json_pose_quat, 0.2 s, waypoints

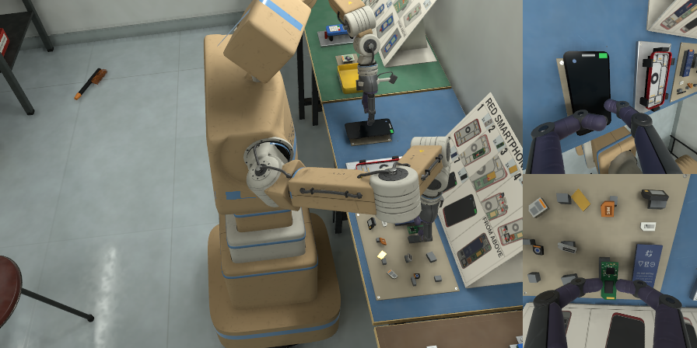R 413 -292 40, 0 0 -100, 1 100 0, 16, tips 0 -17 130, 0 15 130. L 371 103 71, 0 -47 -88, 0 -88 47, 0, tips 0 0 146, 0 -11 109. Base. Camera 24 -1007 1201, -1 64 -77, 99 -9 -9
{"right": {"position": [0.413, -0.292, 0.040], "rotation": [0.000, -0.004, -1.000, -0.001], "gripper": 0.016, "thumb": [0.000, -0.017, 0.130], "index": [0.000, 0.015, 0.130]}, "left": {"position": [0.371, 0.103, 0.071], "rotation": [0.243, 0.970, 0.001, 0.002], "gripper": 0.000, "thumb": [0.000, 0.000, 0.146], "index": [0.000, -0.011, 0.109]}, "base": [0.000, 0.000, 0.000]}

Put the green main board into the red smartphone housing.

{"right": {"position": [0.406, -0.246, 0.059], "rotation": [0.001, -0.004, -1.000, -0.001], "gripper": 0.001, "thumb": [0.000, -0.012, 0.127], "index": [0.000, 0.008, 0.127]}, "left": {"index": [0.000, -0.012, 0.109]}}
